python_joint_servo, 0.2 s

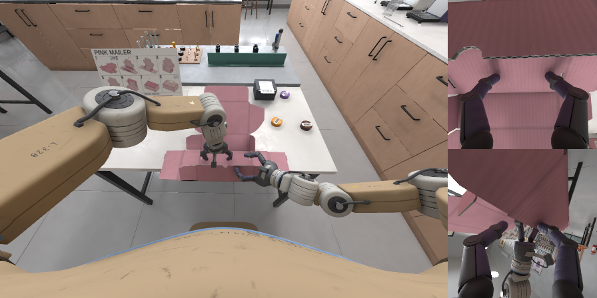R joints 47 43 -108 118 27 -34 -62, 372 -74 76, 62 62 -48, -78 55 -30, 52, tips 0 -34 146, 0 34 146. L joints 80 -10 -108 57 -67 -8 68, 426 29 19, 14 -1 -99, 1 100 -1, 80, tips 0 48 146, 0 -48 147. Torso joints 517. Base. Head 0 56. Camera 88 -1 594, 56 0 -83, 0 -100 0
right.servo_j([0.829, 0.758, -1.877, 2.059, 0.470, -0.589, -1.085])
right.gripper.move(0.052)
right.move_thumb(0.000, -0.034, 0.146)
right.move_index(0.000, 0.034, 0.146)
left.servo_j([1.399, -0.179, -1.889, 0.999, -1.172, -0.131, 1.193])
left.gripper.move(0.080)
left.move_thumb(0.000, 0.048, 0.146)
left.move_index(0.000, -0.048, 0.147)
torso.move(0.517)
base.move(0.000, 0.000, 0.000)
head.move(0.002, 0.976)

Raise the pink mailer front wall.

right.servo_j([0.857, 0.741, -1.877, 1.993, 0.434, -0.557, -1.027])
right.gripper.move(0.033)
right.move_index(0.000, 0.025, 0.145)
left.servo_j([1.382, -0.194, -1.907, 0.972, -1.164, -0.135, 1.186])
left.move_thumb(0.000, 0.047, 0.147)
left.move_index(0.000, -0.049, 0.148)
head.move(0.002, 0.975)
